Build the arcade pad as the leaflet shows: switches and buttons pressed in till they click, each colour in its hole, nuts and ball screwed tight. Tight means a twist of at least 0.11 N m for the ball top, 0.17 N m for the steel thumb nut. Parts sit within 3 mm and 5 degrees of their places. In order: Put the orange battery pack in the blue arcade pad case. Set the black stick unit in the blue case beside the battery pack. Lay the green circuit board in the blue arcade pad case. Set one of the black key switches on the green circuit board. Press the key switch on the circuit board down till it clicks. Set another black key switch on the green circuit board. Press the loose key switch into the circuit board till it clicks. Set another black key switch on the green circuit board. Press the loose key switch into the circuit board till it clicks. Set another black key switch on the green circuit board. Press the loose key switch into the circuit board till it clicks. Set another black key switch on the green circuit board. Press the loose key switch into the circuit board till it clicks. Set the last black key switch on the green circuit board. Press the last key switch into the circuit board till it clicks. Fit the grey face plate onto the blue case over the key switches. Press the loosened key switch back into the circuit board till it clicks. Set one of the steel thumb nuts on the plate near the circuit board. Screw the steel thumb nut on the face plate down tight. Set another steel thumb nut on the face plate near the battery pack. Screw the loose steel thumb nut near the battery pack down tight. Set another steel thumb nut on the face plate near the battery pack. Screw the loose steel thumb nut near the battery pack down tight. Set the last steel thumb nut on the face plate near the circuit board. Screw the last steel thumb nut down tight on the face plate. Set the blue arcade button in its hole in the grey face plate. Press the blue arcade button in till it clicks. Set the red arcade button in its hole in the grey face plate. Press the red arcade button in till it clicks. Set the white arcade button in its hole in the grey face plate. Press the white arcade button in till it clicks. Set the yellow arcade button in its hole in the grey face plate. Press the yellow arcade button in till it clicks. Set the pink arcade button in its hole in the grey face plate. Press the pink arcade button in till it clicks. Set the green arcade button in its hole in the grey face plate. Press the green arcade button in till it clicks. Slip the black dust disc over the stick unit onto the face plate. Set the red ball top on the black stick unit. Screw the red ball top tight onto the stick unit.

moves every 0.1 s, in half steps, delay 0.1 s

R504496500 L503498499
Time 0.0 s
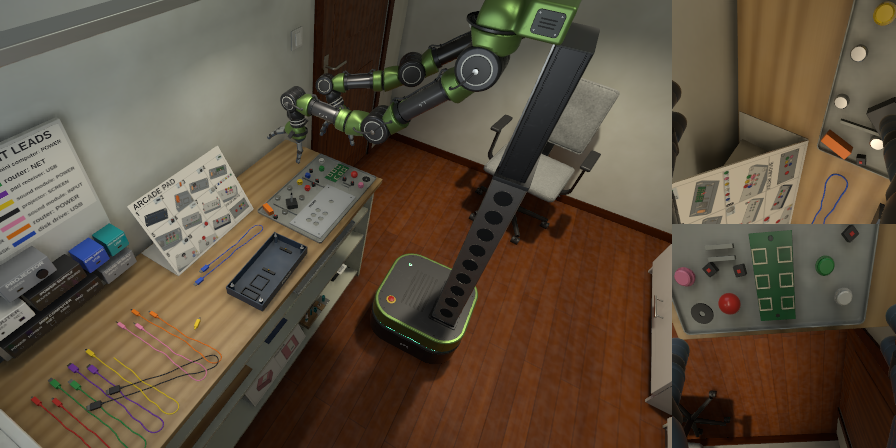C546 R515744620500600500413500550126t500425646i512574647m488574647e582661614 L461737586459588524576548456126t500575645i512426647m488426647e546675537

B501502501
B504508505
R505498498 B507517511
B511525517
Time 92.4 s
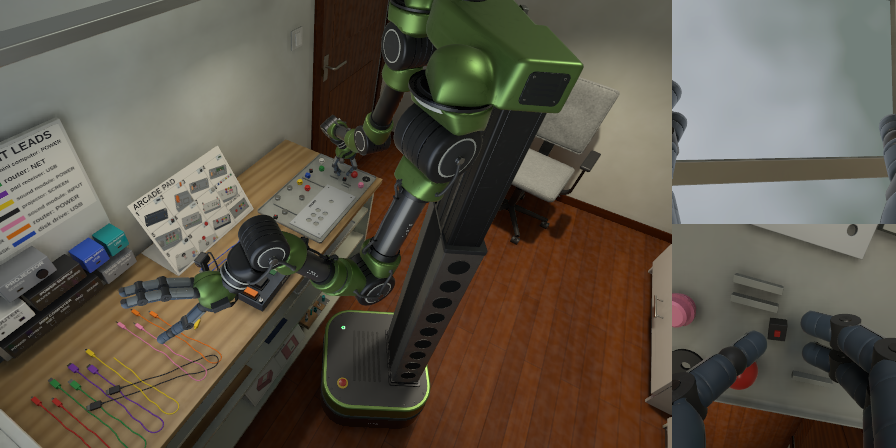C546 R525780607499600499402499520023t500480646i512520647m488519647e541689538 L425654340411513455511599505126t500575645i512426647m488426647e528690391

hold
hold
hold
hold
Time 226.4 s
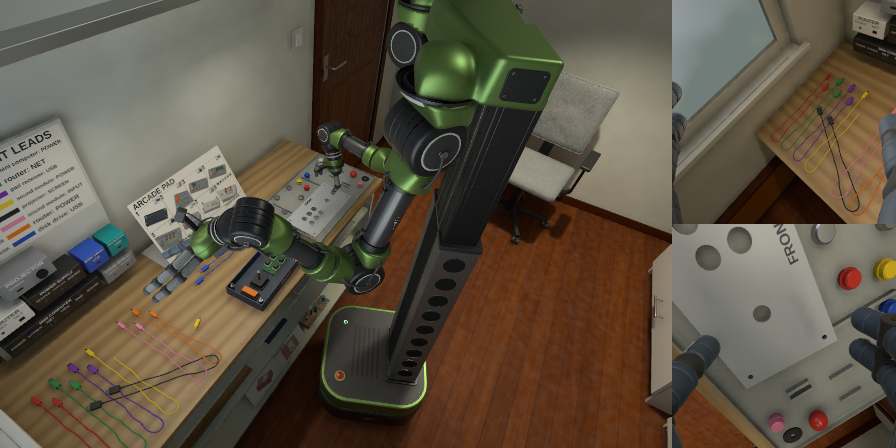C546 R504764566480596520440472575087t500447646i512551646m488552647e565692510 L419665372421551465482536592126t500575646i512426647m488426647e523690400

B512519543
B516526557
B518530565
B518532568
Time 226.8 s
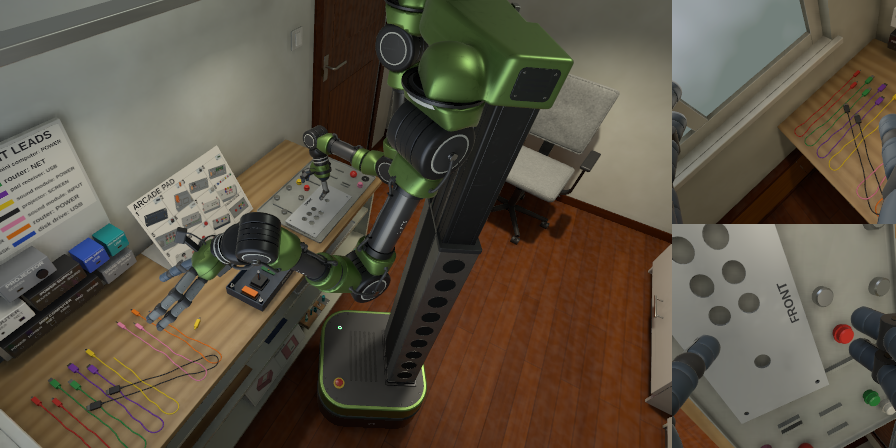C546 R488764554478596516433473569087t500447646i512551646m488552647e555692502 L425664352426550456472537589126t500575646i512426647m488426647e525690389

B517531565
B515527557
B511520545
B507512529
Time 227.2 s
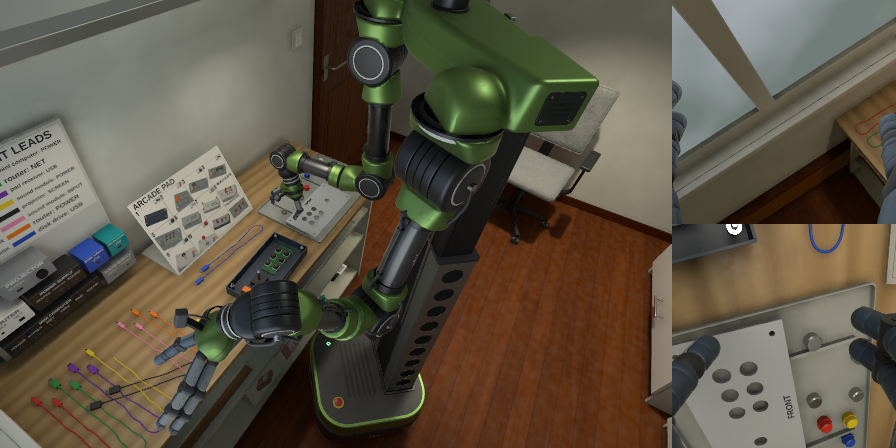C546 R463764522475596513421472554087t500447646i512551646m488552647e540692487 L439665312435551443456536582126t500575646i512426647m488426647e531690369

hold
hold
hold
hold
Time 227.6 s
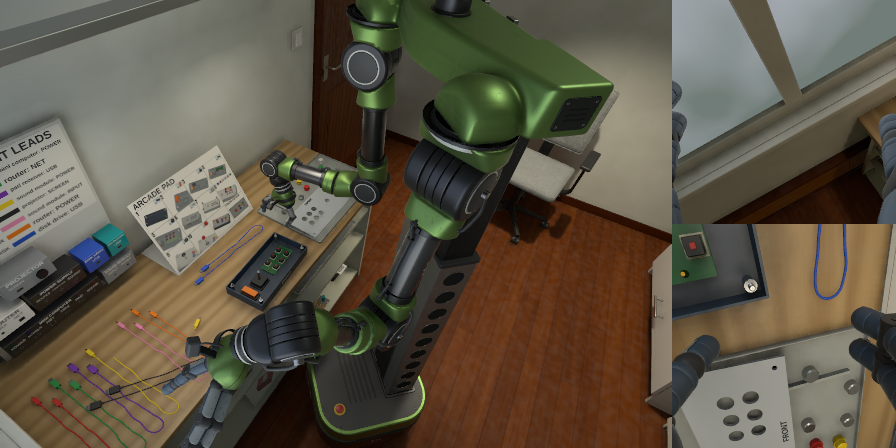C546 R459764515474596511418472550087t500447646i512551646m488552647e536692482 L445665303438551440452536580126t500575646i512426647m488426647e534690365

hold
hold
R512504512499500497500
R527512533498500495500
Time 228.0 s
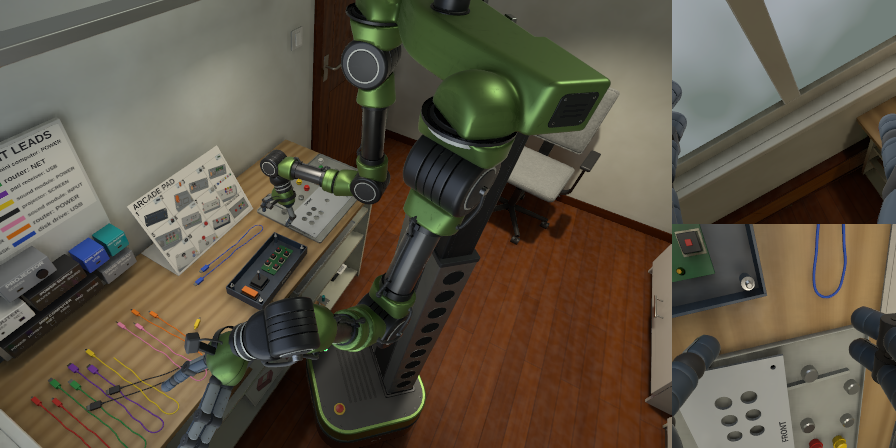C546 R458764515475596511418472550087t500447646i512551646m488552647e536692482 L445665304438551440452536580126t500575646i512426647m488426647e533690365

R545524563497500492500
R562532585498500490500
R574540601495500487500
R581542609495500482500
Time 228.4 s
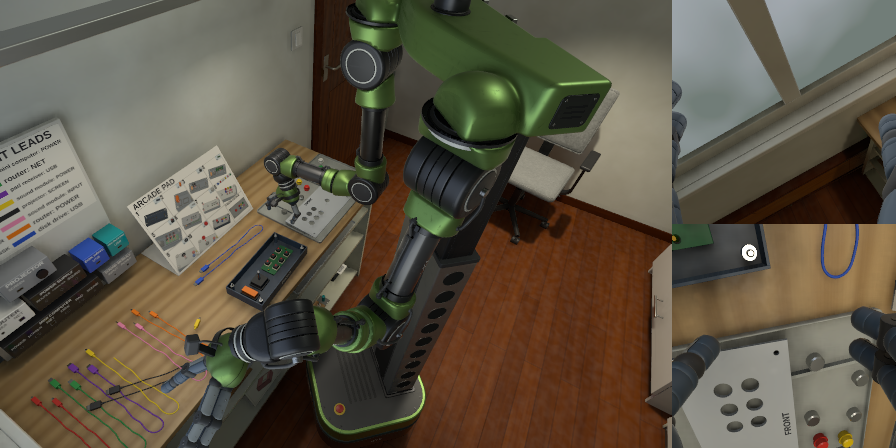C546 R464767523478597510417476551087t500447646i512551646m488552647e534692482 L445665304438551440452536580126t500575646i512426647m488426647e533690365

R586544614492500479500
R587544614491500476500
R584544613490500475500
R576540605488500474500
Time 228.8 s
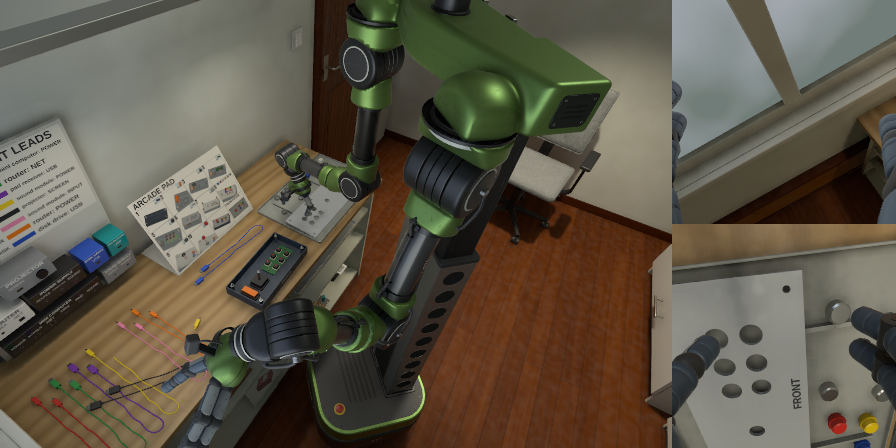C546 R476774540487599506415486551087t500447646i512551646m488552647e526693486 L445665304438551440452536580126t500575646i512426647m488426647e533690365

R563532587490500480500
R547524564492500483500
R530514539
hold
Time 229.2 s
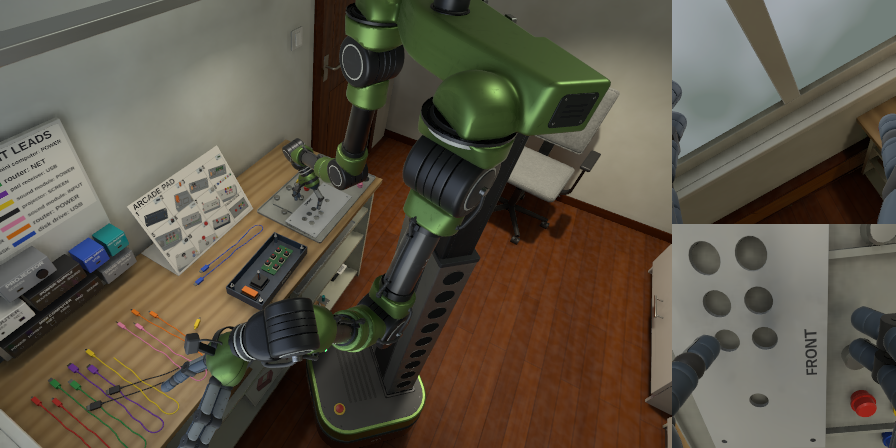C546 R487780554498600500414499552087t500447646i512551646m488552647e518692497 L444665304438551440452536580126t500575646i512426647m488426647e533690365

hold
hold
hold
hold
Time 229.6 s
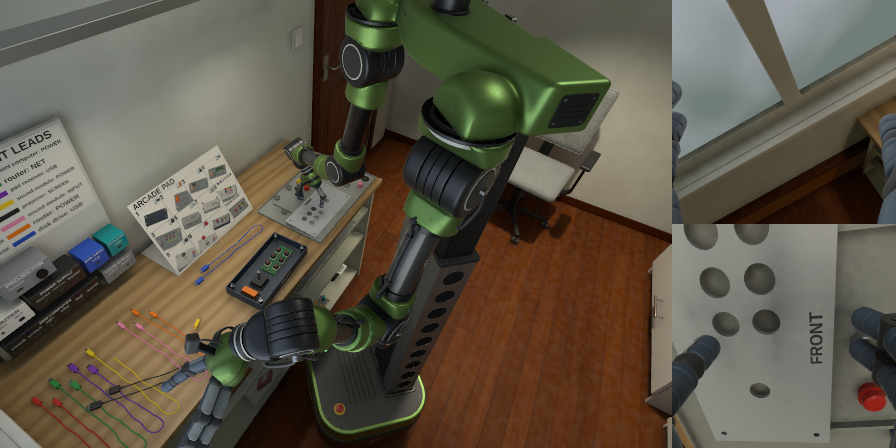C546 R489781557501600499414501552087t500447646i512551646m488552647e517692500 L444665304438551440452536580126t500575646i512426647m488426647e533690365

R502516501502500505500
R502534501505500509500
R502546501505500509500
R502544501
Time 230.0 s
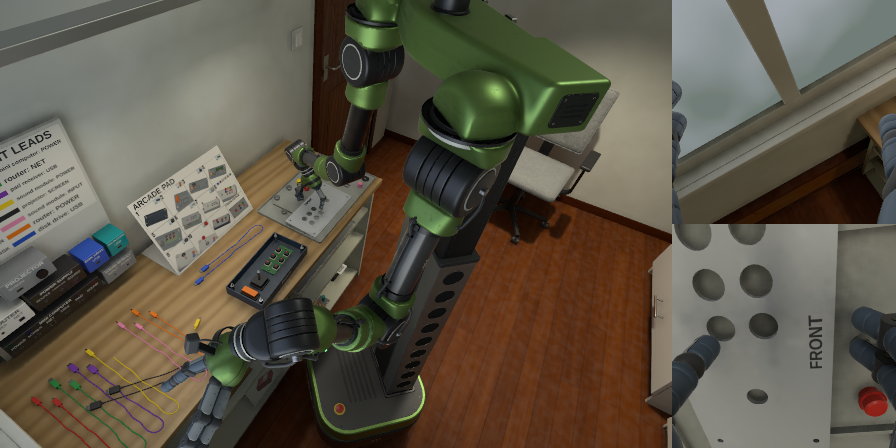C546 R489784557499600500414499552087t500447646i512551646m488552647e517692500 L444665304438551440452536580126t500575646i512426647m488426647e533690365

R502536501
R502528501
R503518499
hold
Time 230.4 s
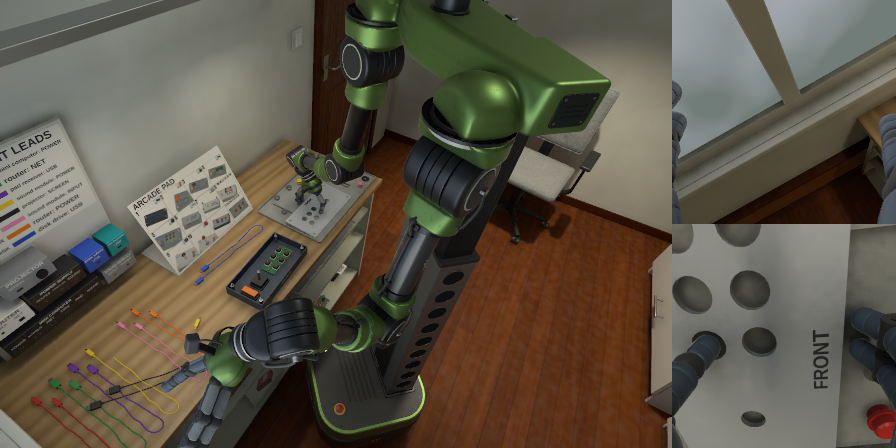C546 R489790557497600501414497552087t500447646i512551646m488552647e516692501 L444665304438551440452536580126t500575646i512426647m488426647e533690365

hold
hold
Rt500503500i500496500m500496500
Rt500504500i500495500m500495500
Rt500505500i500495500m500495500
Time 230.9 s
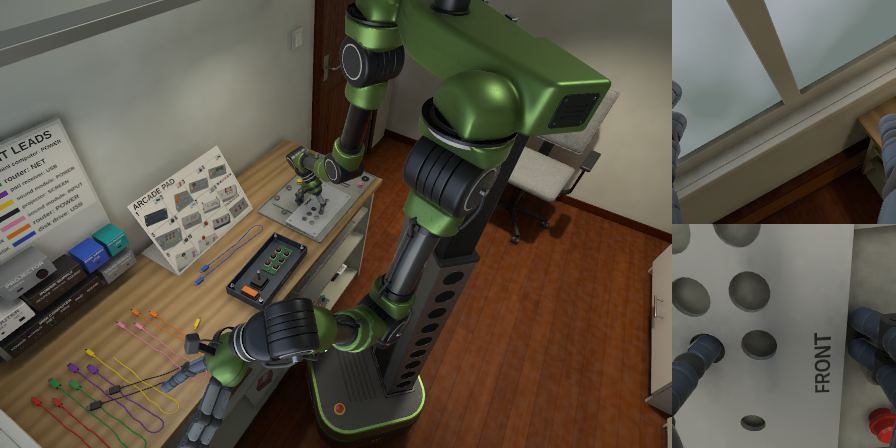C546 R489790557497600501414497552085t500448646i512550646m488550647e516692502 L445665304438551440452536580126t500575646i512426647m488426647e533690365

Rt500505500i500495500m500495500
Rt500505500i500495500m500495500
Rt500501500i500499500m500499500
Rt500511500i500492500m500492500
Rt500522498i500484499m500484499
Rt500531495i500477498m500478498
hold
Rt500530495i500475497m500476497
hold
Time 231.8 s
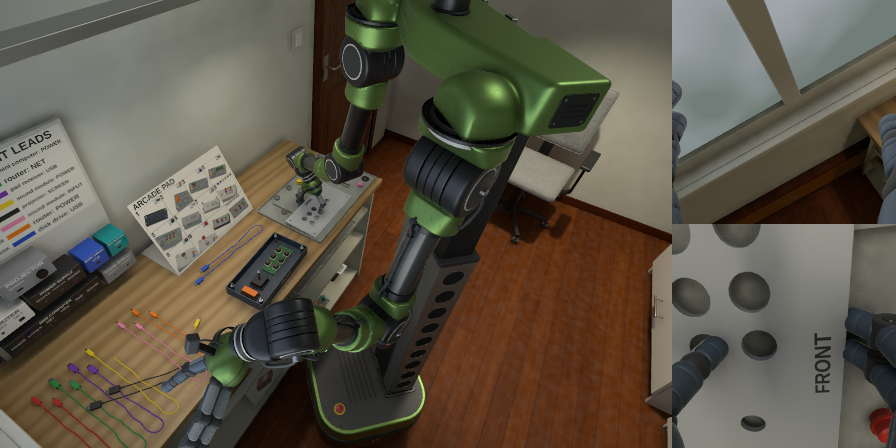C546 R489790557497600501414497552075t500454645i512545647m488546647e516692502 L445665304438551440452536580126t500575646i512426647m488426647e533690365

hold
R500502500502500501500
R502502501503500504500
R502502501504500506500
R502502501506500507500
R502500501505500509500
R503500499506500510500
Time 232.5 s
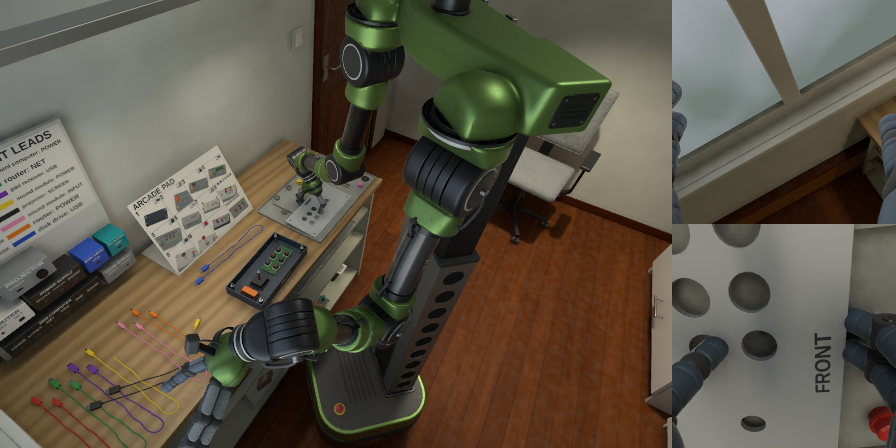C546 R489790557496600503415495552075t500454645i512545647m488546647e517692501 L445665304438551440452536580126t500575646i512426647m488426647e533690365

R503500499506500512500
R503500499507500512500
hold
hold
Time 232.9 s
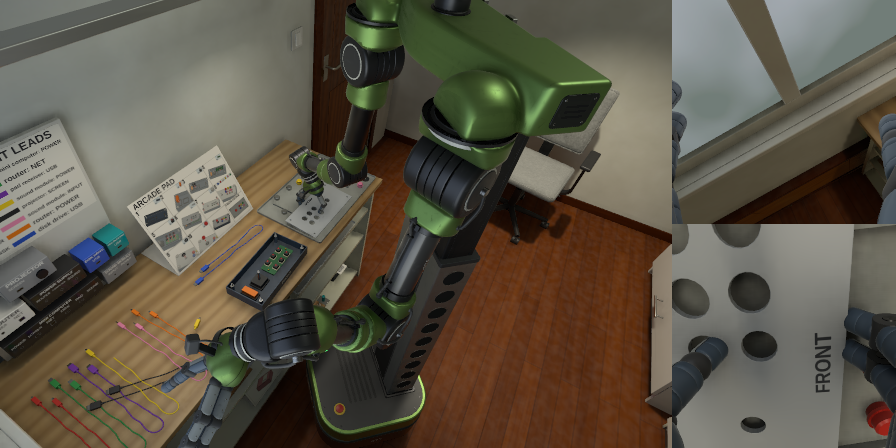C546 R489789557491600505415490552075t500454645i512546647m488546647e519692498 L445665304438551440452536580126t500575646i512426647m488426647e533690365

hold
hold
R500500500501500503500
R501498498500500500500
hold
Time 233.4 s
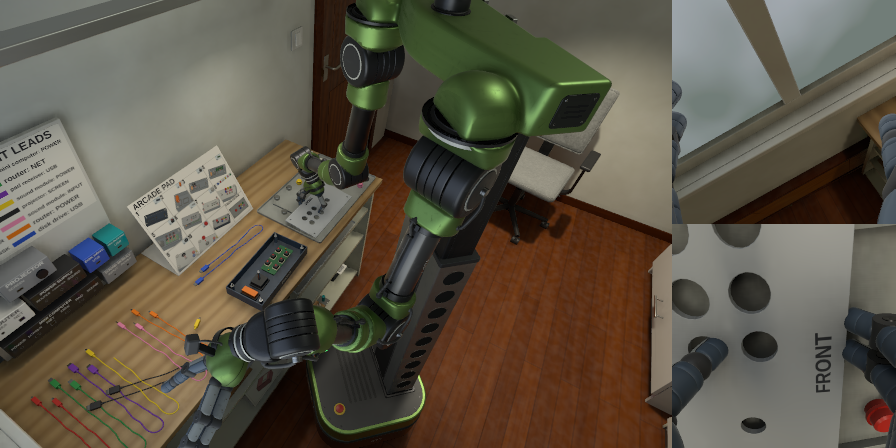C546 R489789557490599506415489551075t500454645i512546647m488546647e519692497 L444665304438551440452536580126t500575646i512426647m488426647e533690365

R500496500499500497500
R500494500497500496500
R500490500496500494500
R500488500494500493500
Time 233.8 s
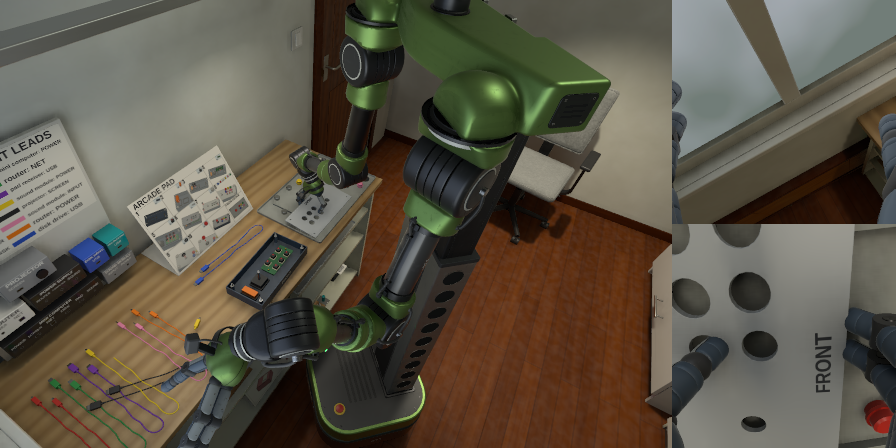C546 R489789557492600505415491551075t500454645i512546647m488546647e519692498 L444665304438551440452536580126t500575646i512426647m488426647e533690365

R500488500494500490500
R499490502494500490500
R501490503495500491500
R502494501t500521494i500479496m500480496
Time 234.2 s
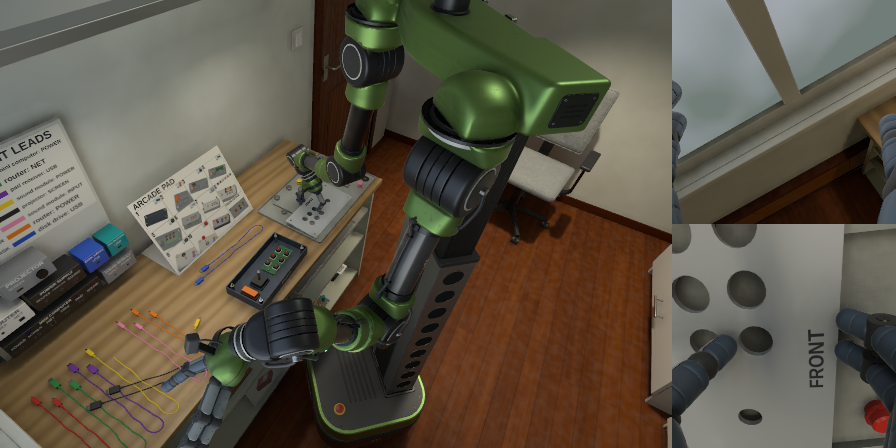C546 R489787557497600502414496552045t500471643i512533646m488533646e517692500 L444665304438551440452536580126t500575646i512426647m488426647e533690365

Rt500517495i500482496m500481496
Rt500494505i500502503m500502503
Rt500492507i500503504m500503504
Rt500493506i500503504m500503504
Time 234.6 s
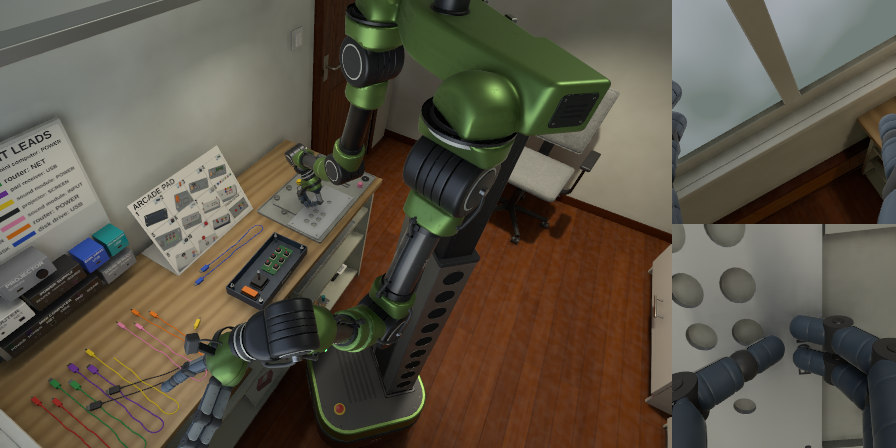C546 R489787557499600501414499552005t500491639i512512643m488513643e516692501 L444665304438551440452536580126t500575646i512426647m488426647e533690365

Rt500500502
Rt500503501i500496501m500496501
Rt500504500i500495500m500495500
Rt500504500i500495500m500495500
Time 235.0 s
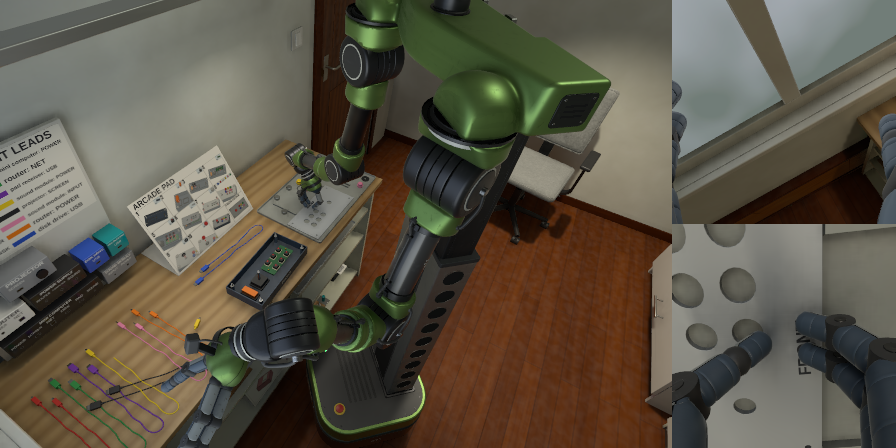C546 R489787557499600501414499552015t500484645i512516647m488516647e516692501 L444665304438551440452536580126t500575646i512426647m488426647e533690365

Rt500505500i500494500m500494500
Rt500504500i500495500m500495500
Rt500504500i500495500m500495500
Rt500497500i500503500m500502500
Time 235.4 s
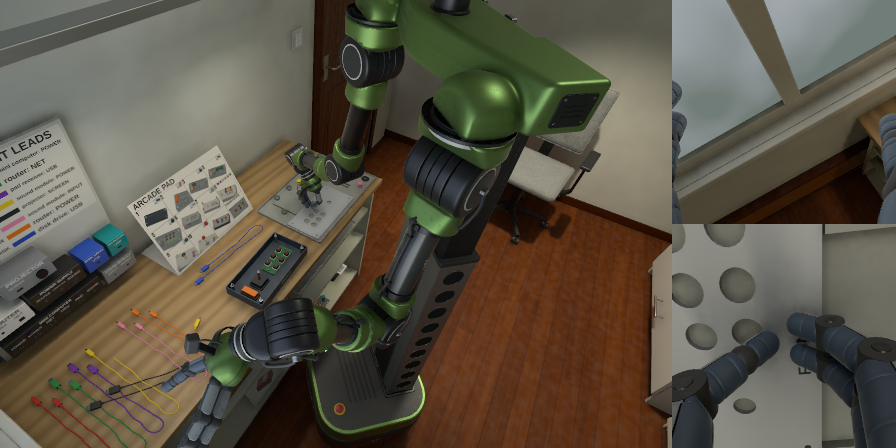C546 R489787557499600501414499552004t500489645i512510647m488510647e516692501 L444665304438551440452536580126t500575646i512426647m488426647e533690365

R513496502t500488500i500513500m500512500
R526490506t500480500i500521500m500521500
R542492509t500476500i500523500m500523500
R553496510i500518500m500518500
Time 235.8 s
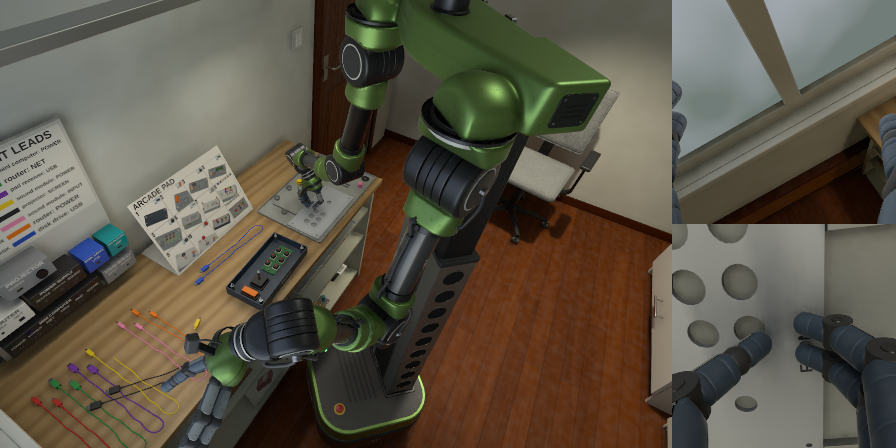C546 R490786557499600501414499552022t500480645i512518647m488518647e517692500 L444665304438551440452536580126t500575646i512426647m488426647e533690365

R558500512498500499500
R560502513
R554508512
R546514511501500498500
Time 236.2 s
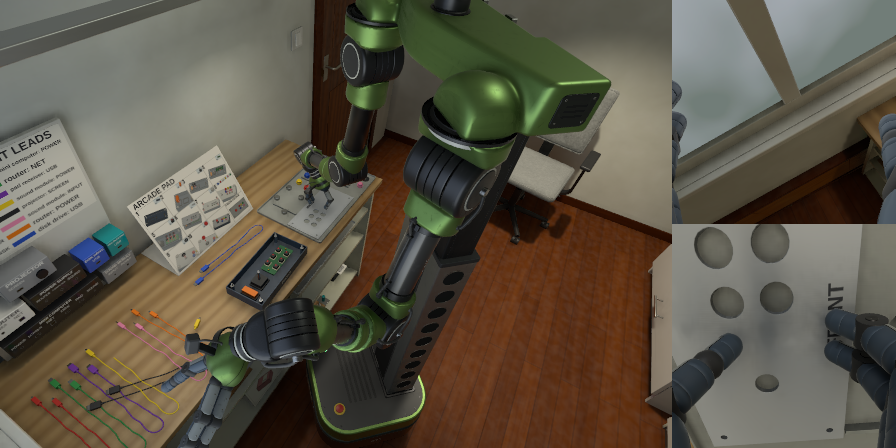C546 R498786559499600500414499552056t500463645i512536647m488535647e519692499 L445665304438551440452536580126t500575646i512426647m488426647e533690365

R532514506
hold
hold
hold
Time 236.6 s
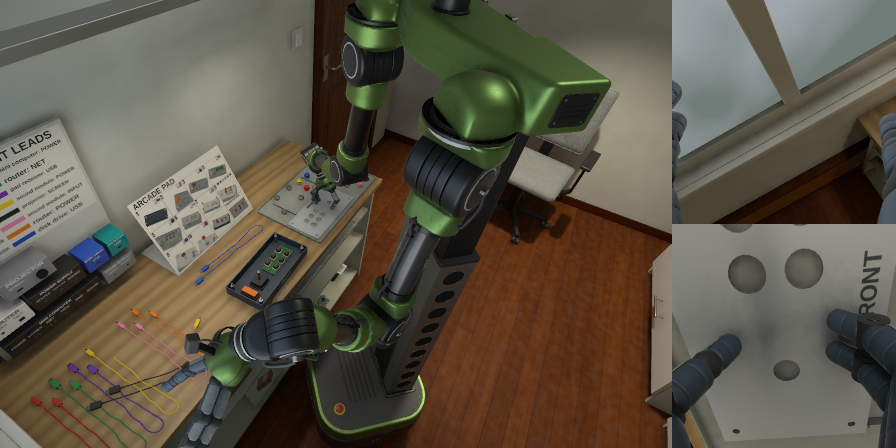C546 R504788560500600500414500552056t500462645i512536647m488536647e520692499 L444665304438551440452536580126t500575646i512426647m488426647e533690365

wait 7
R503504499
R503508499
R502510501
R502510501
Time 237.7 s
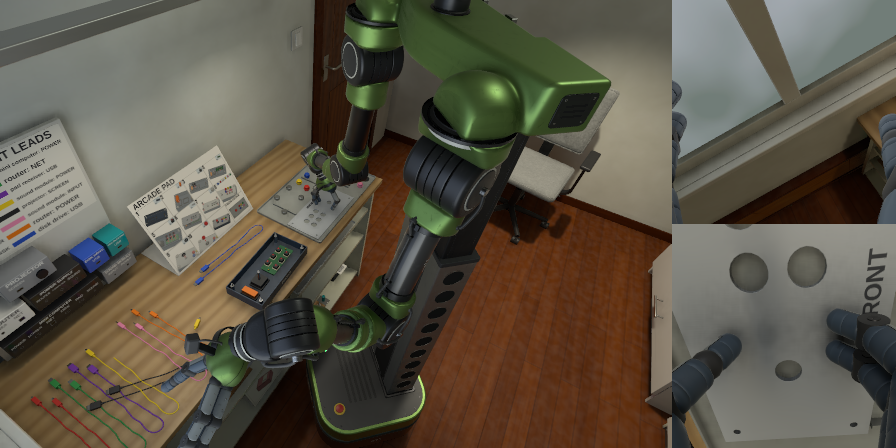C546 R504789560500600500414500552056t500462645i512536647m488536647e520692499 L444665304438551440452536580126t500575646i512426647m488426647e533690365

R502510501
R502512501i500501500m500501500
hold
Rm500502500
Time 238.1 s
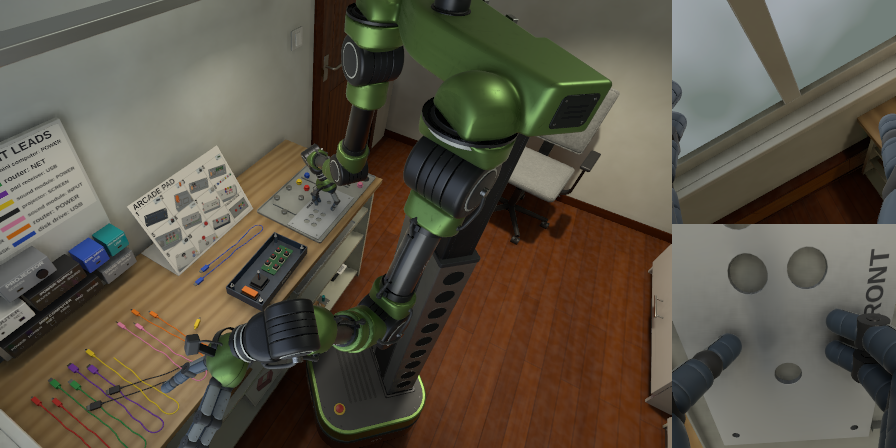C546 R504789560499600501414499551056t500462645i512536646m488535646e520692500 L445665303438551440452536580126t500575646i512426647m488426647e533690365

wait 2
R504510502i500502501
R506510505t500500501
R507510508m500503501
R510510511
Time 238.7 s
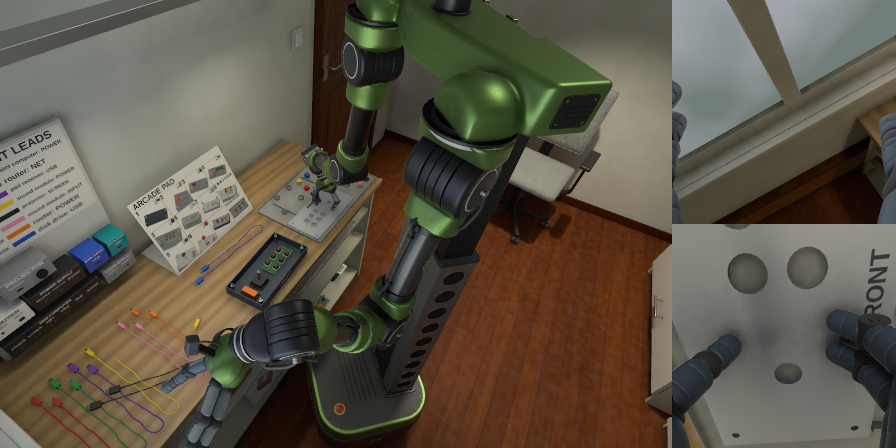C546 R504789560500600500414500551056t500463645i512536646m488536646e519692500 L445665303438551440452536580126t500575646i512426647m488426647e533690365

R509510513
R509512513
R509512513
R509512513
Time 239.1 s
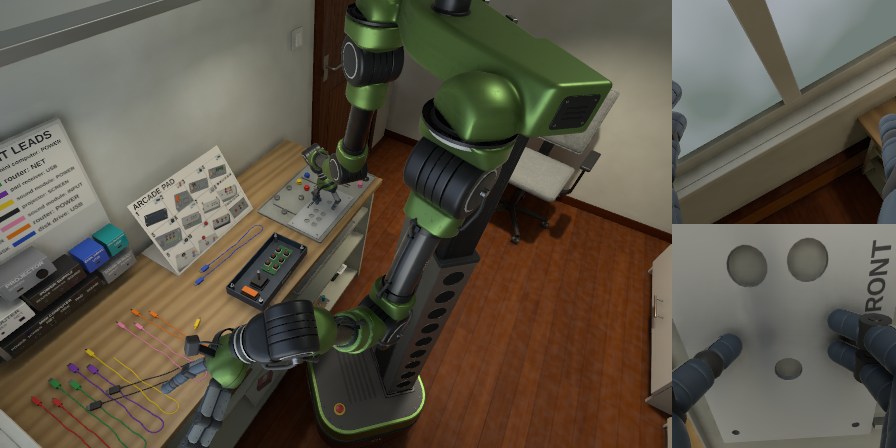C546 R505789562500600500414500552057t500463646i512537647m488537647e519692501 L445665303438551440452536580126t500575646i512426647m488426647e533690365

R509512513
R509512513
Rm500500501
hold
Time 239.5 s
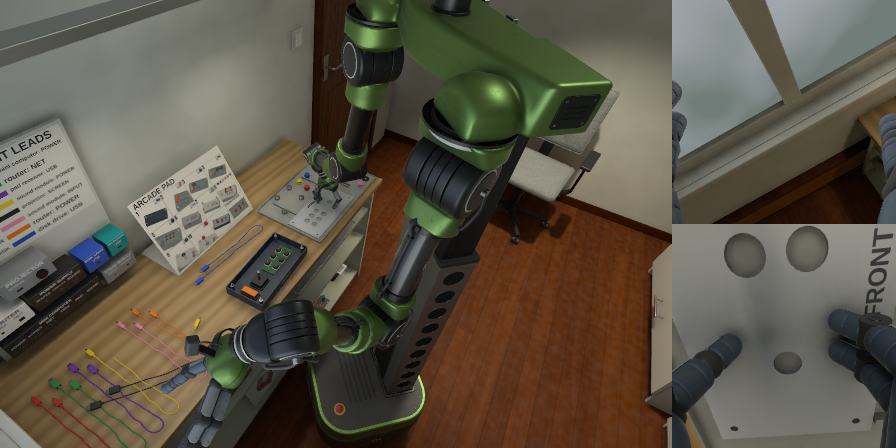C546 R506789563500600500414500551057t500463646i512537647m488538647e519692503 L445665303438551440452536580126t500575646i512426647m488426647e533690365

hold
Rt500499500
hold
Rm500499500
R504510502
R504506502
R504502502
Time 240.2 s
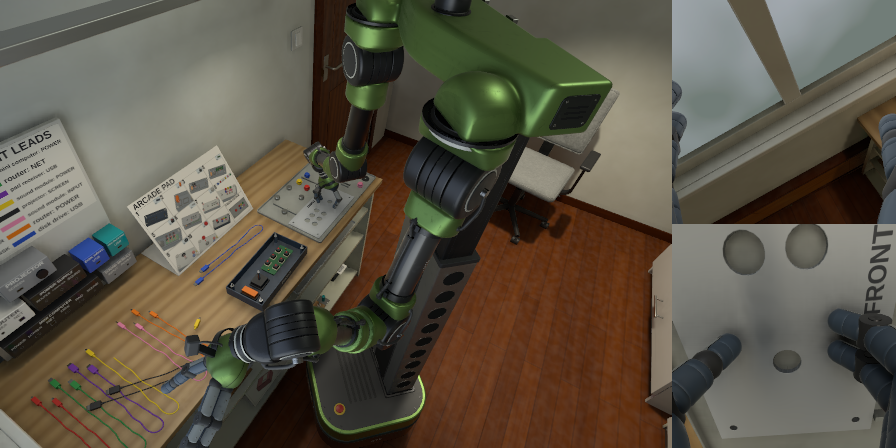C546 R507789564499600500414499551058t500462645i512537647m488537647e519692503 L445665303438551440452536580126t500575646i512426647m488426647e533690365

R504496502i500500501
R502490501
R502486501
R501484498t500501500i500499499
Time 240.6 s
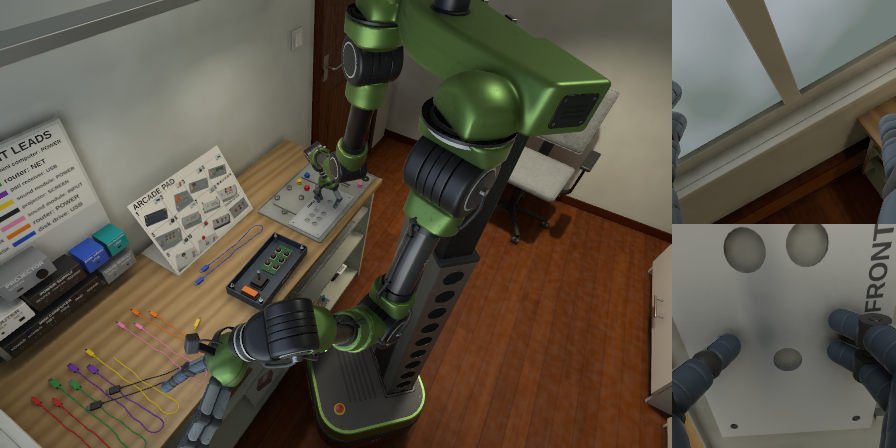C546 R507789564500600500414500552058t500462646i512537647m488537647e519692502 L444665304438551440452536580126t500575646i512426647m488426647e533690365

R503488499
R503492499
hold
hold
